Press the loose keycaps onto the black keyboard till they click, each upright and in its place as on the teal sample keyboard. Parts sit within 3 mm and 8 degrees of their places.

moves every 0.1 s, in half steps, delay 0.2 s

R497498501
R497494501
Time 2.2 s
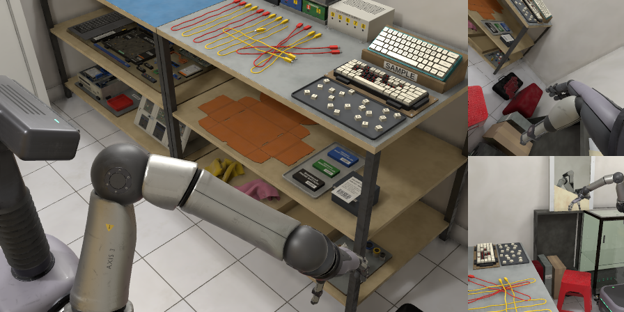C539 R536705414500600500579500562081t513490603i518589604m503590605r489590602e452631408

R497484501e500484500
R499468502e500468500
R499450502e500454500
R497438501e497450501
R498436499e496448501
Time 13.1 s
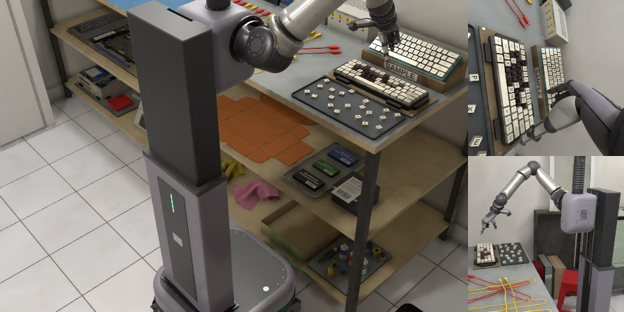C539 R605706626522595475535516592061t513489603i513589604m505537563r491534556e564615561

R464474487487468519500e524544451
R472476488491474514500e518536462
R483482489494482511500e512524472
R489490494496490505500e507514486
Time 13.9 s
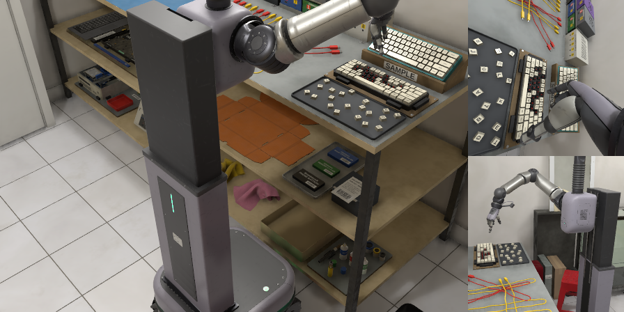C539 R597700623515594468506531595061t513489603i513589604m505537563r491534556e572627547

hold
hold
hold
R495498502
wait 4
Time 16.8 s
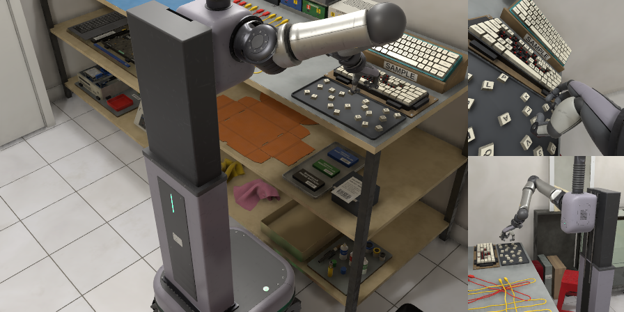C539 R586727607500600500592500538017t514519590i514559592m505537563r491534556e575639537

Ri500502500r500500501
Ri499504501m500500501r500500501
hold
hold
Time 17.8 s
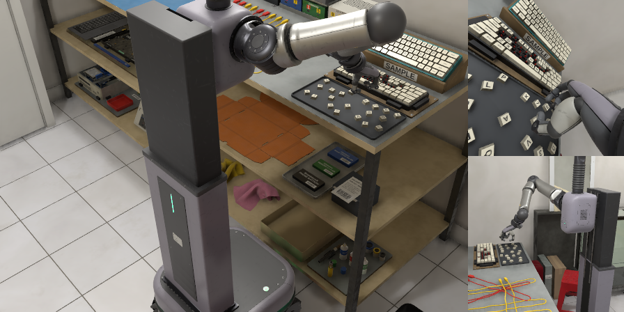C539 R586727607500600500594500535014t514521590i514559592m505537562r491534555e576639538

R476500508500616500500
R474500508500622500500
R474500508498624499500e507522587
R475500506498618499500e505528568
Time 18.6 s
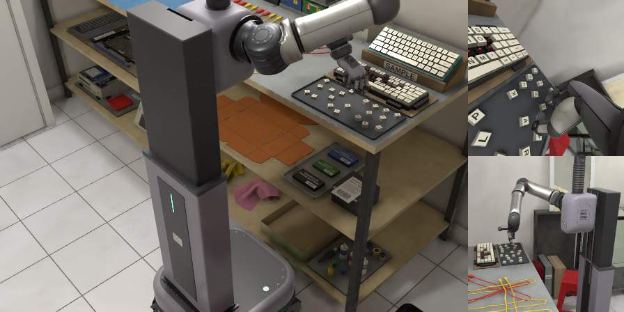C539 R579728609500600500561500421014t514521590i514559592m505537562r491534555e579642568

R496494501501542498500e433436574
R496496501500540500500e451464554
R491498501500548500500e456478550
R488500504500560500500e458486553
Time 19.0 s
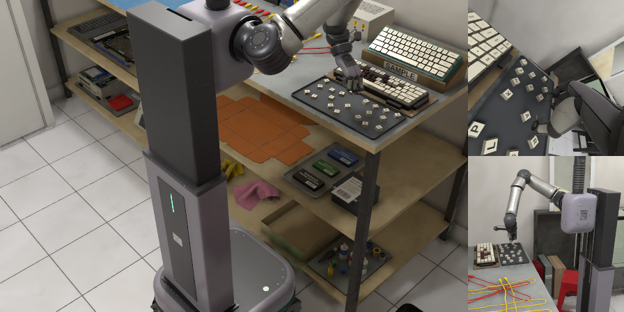C539 R577728609500600500537500407014t514521590i514559592m505537562r491534555e567627584

R487498506500558500500e463492544
R490498505500542500500e476496530
R493500502500524500500e488500515
hold
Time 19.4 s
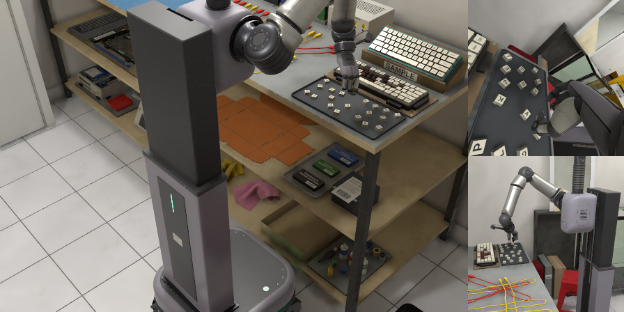C539 R576728610500600500505500400014t514521590i514559592m505537562r491534555e559623593

R496500499
hold
hold
hold
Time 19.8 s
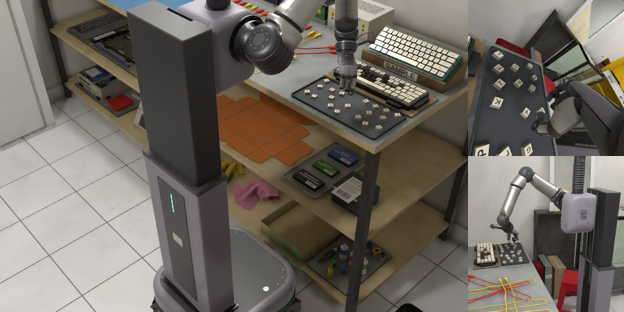C539 R575728610500600500494500400014t514521590i514559592m505537562r491534555e558623595

hold
R499498497
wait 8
R497502501
R497518501e496510518
R498536499e490520533
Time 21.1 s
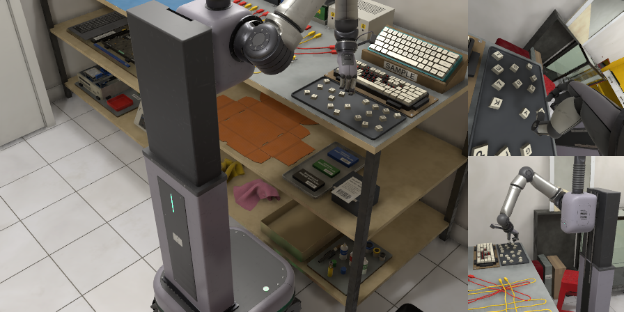C539 R575728610500600500495500400014t514521590i514559592m505537562r491534555e558623595

R498546499e485526541
R497546501e485530541
R497542501e484528539
R498538499e483526536
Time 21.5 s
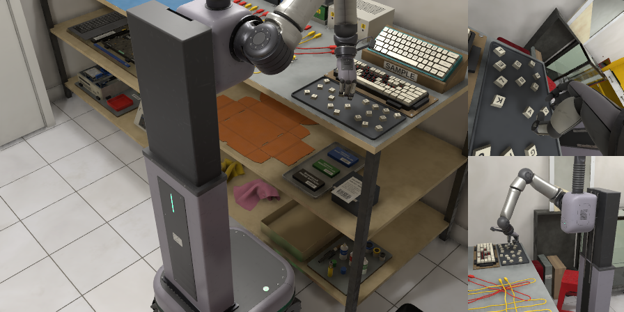C539 R575733609500600500495500400014t514521590i514559592m505537562r491534555e556626599

R498532499e485522529
R498526499e489520524
R498518499e491516518
R498514499e490512516
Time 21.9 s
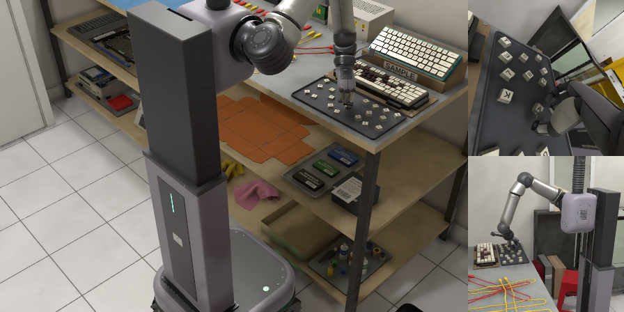C539 R575740610500600500495500400014t514521590i514559592m505537562r491534555e554631606

R499510502
R499506502
hold
hold
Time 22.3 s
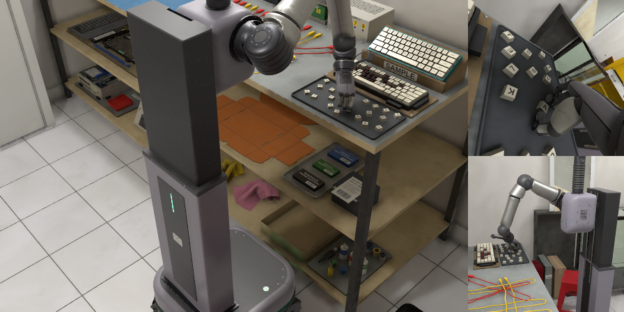C539 R575743609500600500494500400014t514521590i514559591m505537562r491534555e552634609

R500498500t500502500i500497500
R500494500i500498500m500500499
R499492502t501505499i501496499m500500497r500500498
Ri501497499
R497494501t501505498i501495498m500500497r500500497
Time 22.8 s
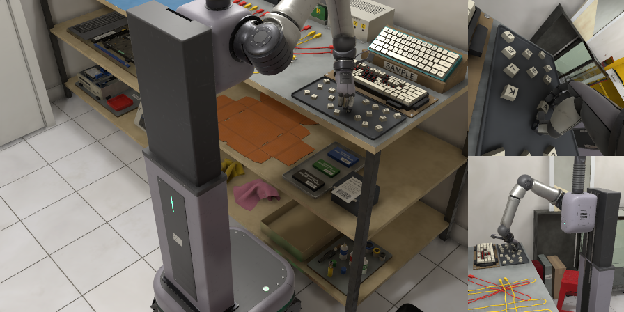C539 R575743610500600500495500400013t514522590i514557591m505537562r491534555e552634609

Rt500501501i500496501m500500502r500500501
Rt500501501r500500502
Ri500498502
Rt500502501
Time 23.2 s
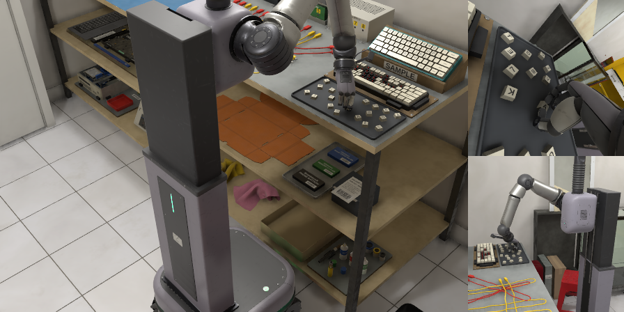C539 R575742610500600500495500400005t515527589i515553590m505537559r491534553e552633609

Rt500500499i500498499
Rt501502498i501496497m500500498r500500498
Rt501504497i501494497m500500497
Ri501495498r500500497
Rt500506498i501494498m500500497
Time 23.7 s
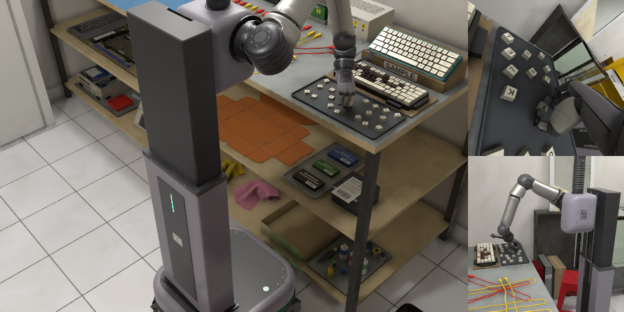C539 R575742610500600500495500400005t515526590i515551591m505537561r491534554e552633609

Rr500500498
Rt500507498m500500497r500500498
Rr500500498
hold
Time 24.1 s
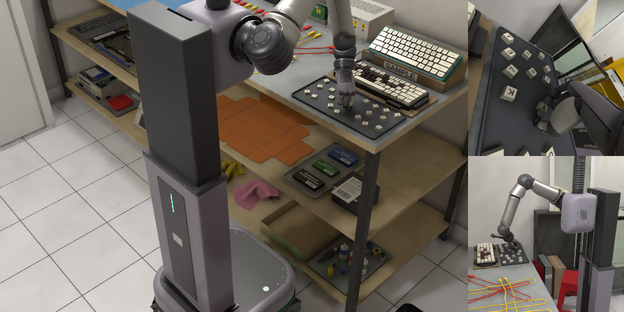C539 R575742610500600500495500400005t515526590i515550591m505537557r491534551e552633609

R498496499m500500498r500501498
R498490499
R498478499
R499462504500496500500m500501498r500501498
R503450516500478500500
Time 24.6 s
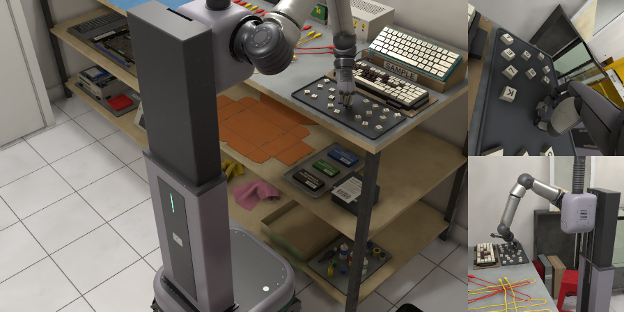C539 R575741610500600500495500400005t515526591i515551592m505537555r491535549e552632608

R507444532500456500500e467462497
R514458554500426500500e459472508
R519478571500402500500e455486518
R522494580498388499500e469494516
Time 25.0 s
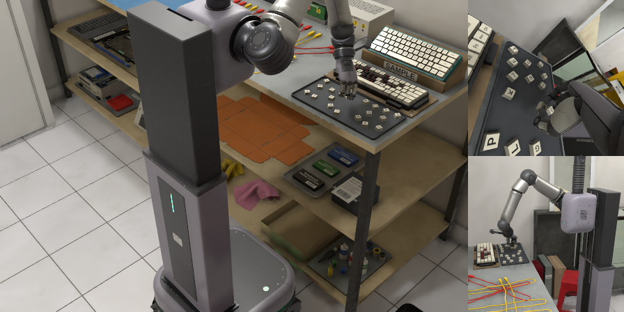C539 R576733613500600500511501401005t515526591i515551592m505538553r491536547e548627607

R523500583498382499500e488496504
R523500583500382500500e510494491
R525500584502382501500e514494486
R524498585502382501500e519494483
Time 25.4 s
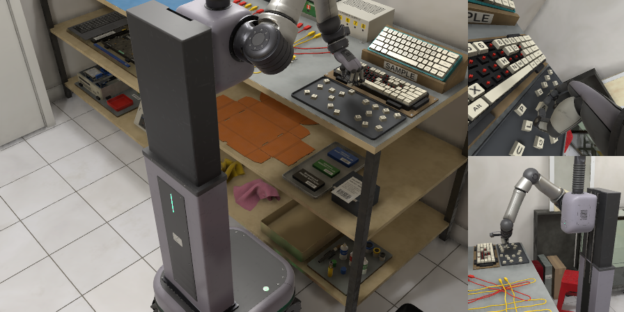C539 R580732627500600499571499430005t515526591i515551592m505538553r491536547e542625609

R524498585502382501500e521498484
R523498585502384501500e519500488
R523500583502386501500e521506489
R521500571502398501500
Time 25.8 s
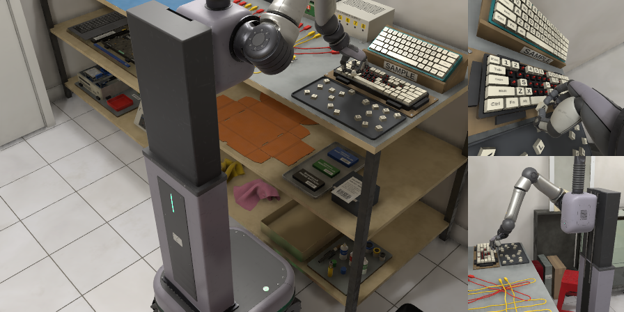C539 R585731642500600499600500495005t515527591i515551592m505538553r491536547e546624607

R518500557502414501500
R511504540502440501500
R508506524503464499500
R502506511
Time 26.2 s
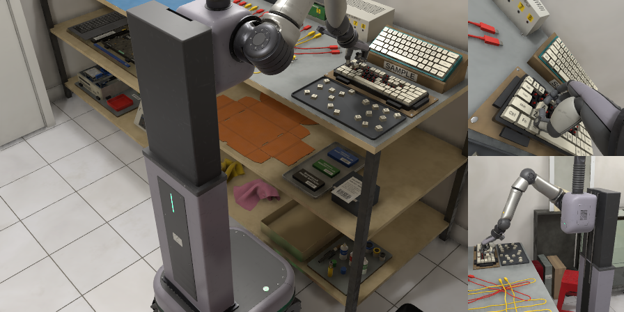C539 R588732655500600499585501553005t515527591i515551592m505538553r491536547e550625605

R501504504500494500500
R497502501500498500500
R497500501
hold
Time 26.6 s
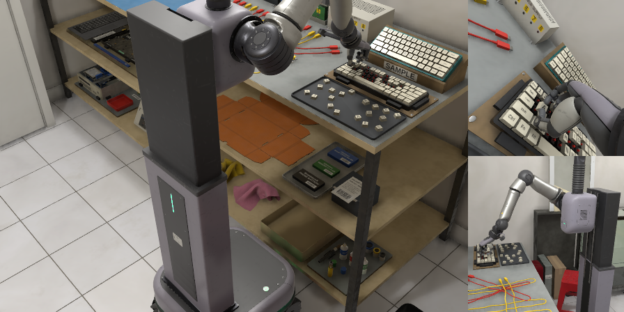C539 R589733657500600500579500562005t515527591i515551592m505538553r491536547e554628603

hold
R498506499500502500500
R496514501
R496518501
R497514501
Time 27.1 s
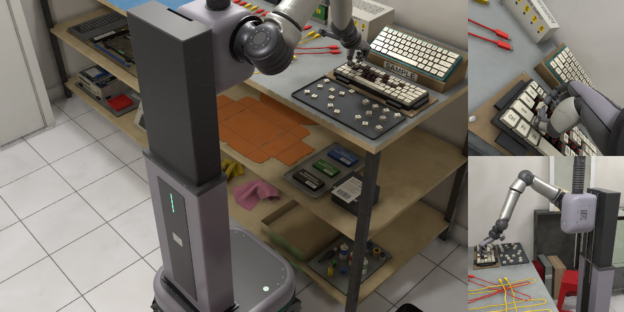C539 R589733657500600500579500562005t515527591i515551592m505538553r491536547e555628603

R498508499
R498504499t501505498i501496498r500501500
Rt500502499i500498499r500501500
Rt500499500i500501500r500499500
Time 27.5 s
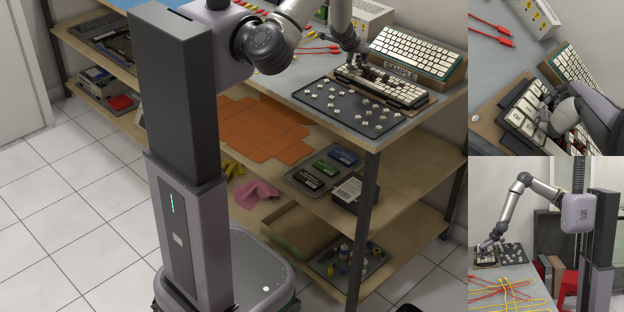C539 R589736657500600500579500561005t515527591i515551592m505538553r491536547e556630603

Rt500497500i500502500r500499500
Ri500503500
Ri500503500m500499502r500500502
Ri499502500m500499506r500499504
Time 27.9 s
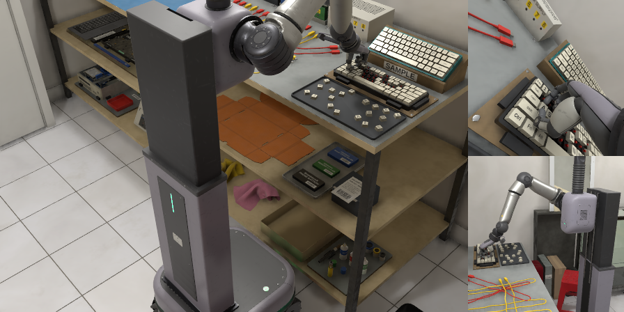C539 R589736657500600500579500561006t515526590i515551591m505538553r491535547e556631603

Rm500498506r500498505
Rm500499506r500499505
Ri500501500m500500504r500500504
Rm500501503r500500503
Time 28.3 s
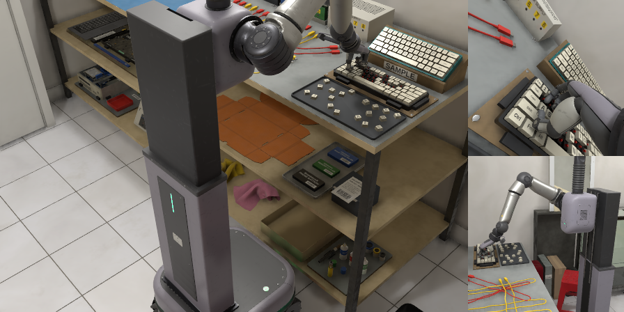C539 R589736657500600500579500561009t515524591i515554592m505536558r491534551e556631603

hold
R498498499
R501492498500502500500
R501488496t500504500i500496500
